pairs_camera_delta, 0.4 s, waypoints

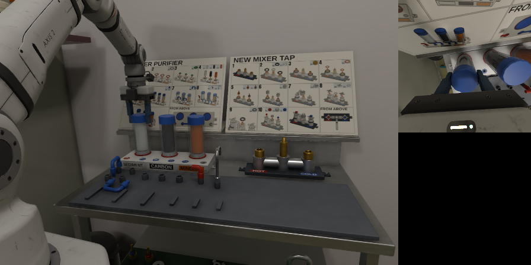R -213 -46 946, 4 97 25, 95 5 -32, 58. Camera 343, -4 -97 -25

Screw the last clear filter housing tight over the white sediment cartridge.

position x=+0 y=-1 z=+0 rotation rx=+1.5 ry=+36.6 rz=+9.5 grip=-10
